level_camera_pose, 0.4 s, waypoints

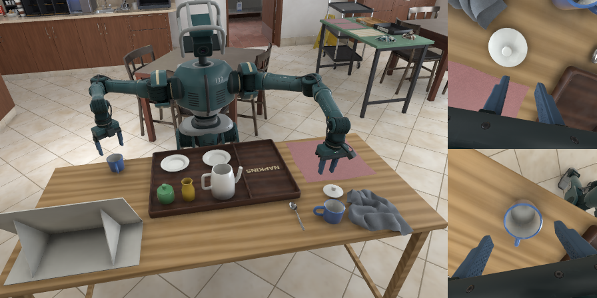R -542 742 1142, 0 100 -1, 66 1 75, 94. L 383 758 953, -7 100 3, -96 -6 -26, 40. Base. Camera 863, -2 56 83, 100 4 0
R364686536500600499566501575094 L596689488493600503404494474040 B500500500

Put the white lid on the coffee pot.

L605696483500600500406500467040
